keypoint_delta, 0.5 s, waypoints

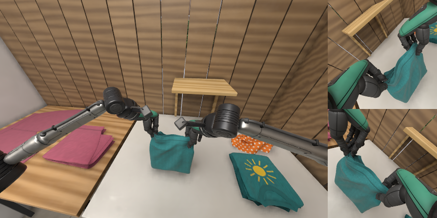R 96 354 300, -11 99 -1, -10 0 99, 2, tips 17 35 125, 21 53 126, 4 51 127, -12 47 122, -27 49 109. L -48 333 332, 11 99 -8, -56 0 -83, 0, tips 15 -39 124, 22 -52 126, 5 -47 123, -13 -47 122, -28 -49 109. Base. Camera 1342, -1 54 84, 100 2 0

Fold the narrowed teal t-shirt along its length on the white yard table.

R505500526499501502500501493t504541477i498475488m501485492r500501500l500500500 L505500526500501498500501498t505464479i497525488m500505497r500499500l500499500 B478501500
